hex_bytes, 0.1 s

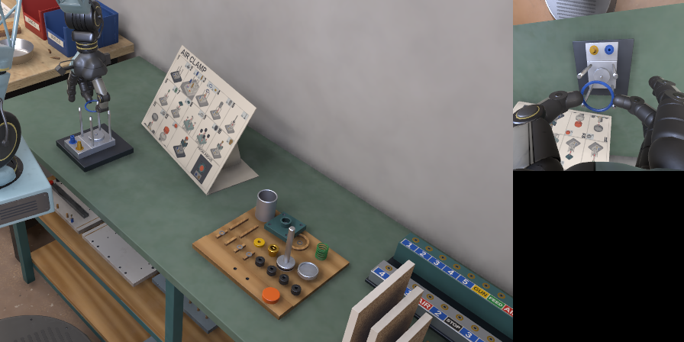R -389 1026 1582, 7 99 -9, -61 11 78, 48, tips 0 -38 161, 30 95 176, 0 34 162, -30 95 176. Camera 1187, 6 61 79, 100 -10 0

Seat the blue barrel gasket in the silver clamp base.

8038178D08047FB804C90800800800800800800800800800800800800
